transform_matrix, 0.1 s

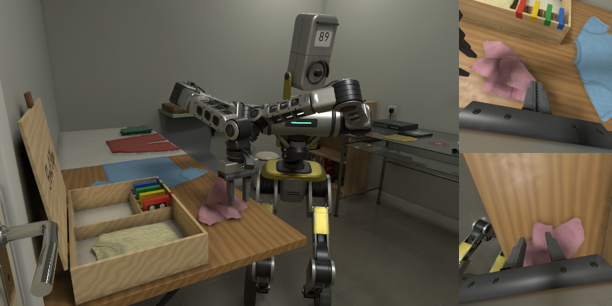R 452 -197 56, 1 1 -100, 63 -78 0, 39. L 297 -265 99, 37 -53 -76, -81 -58 0, 2. Base. Camera 1257 -110 423, -95 -14 -27, -14 99 1
right matrix: 0.777 0.629 0.011 0.452 0.629 -0.777 0.014 -0.197 0.018 -0.004 -1.000 0.056; gripper: 0.039
left matrix: 0.446 -0.814 0.372 0.297 -0.621 -0.581 -0.526 -0.265 0.644 0.004 -0.765 0.099; gripper: 0.002
base: 0.000 0.000 0.000

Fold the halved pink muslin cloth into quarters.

right matrix: 0.829 0.559 0.005 0.453 0.559 -0.829 0.010 -0.198 0.010 -0.006 -1.000 0.054
left gripper: 0.004
